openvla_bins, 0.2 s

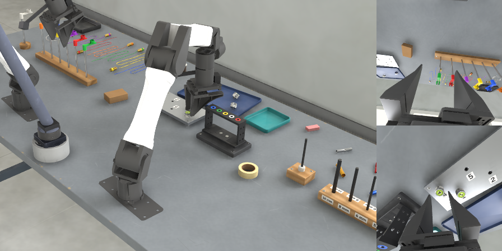R 6 -50 1739, -2 85 52, -31 -50 81, 40. L -426 -279 1816, 23 72 66, -64 -40 65, 75. Camera 885, 3 -86 -51

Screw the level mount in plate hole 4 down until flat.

127 129 130 128 62 88 136 128 128 128 128 128 128 255
